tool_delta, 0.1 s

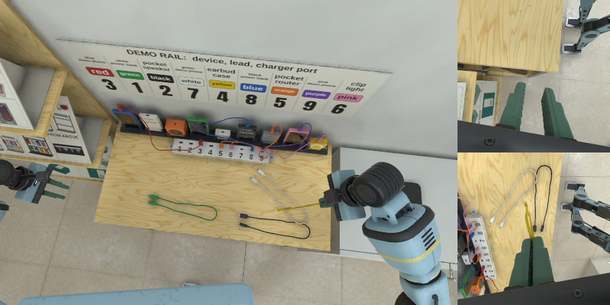R 252 779 107, -20 98 -4, 12 -1 -99, 2. L -545 955 166, 40 91 -11, -24 -1 -97, 22. Base. Camera 1123, 0 95 30, 100 0 0

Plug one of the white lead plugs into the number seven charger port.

R500500500500500500498 L500500500 B501533500
